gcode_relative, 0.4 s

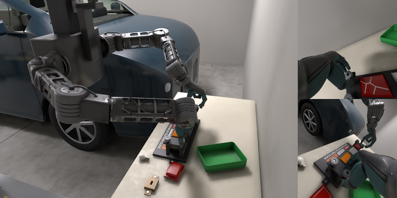R 600 -172 963, 2 -1 -100, -22 98 -2, 35, tips 15 22 124, 24 72 125, 7 72 125, -10 40 64. L 599 131 965, -1 1 -100, -93 -37 0, 35, tips 15 -22 125, 24 -72 126, 7 -71 125, -10 -41 64. Base. Camera 770 -866 1517, -36 82 -45, 93 37 -6

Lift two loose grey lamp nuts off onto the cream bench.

T1 G91 G1 X-0.3 Y-0.7 Z1.0 A0.3 B0.0 C-36.0 S34.7
T2 G91 G1 X-0.4 Y-0.3 Z0.5 A-0.2 B-0.3 C-40.8 S34.6
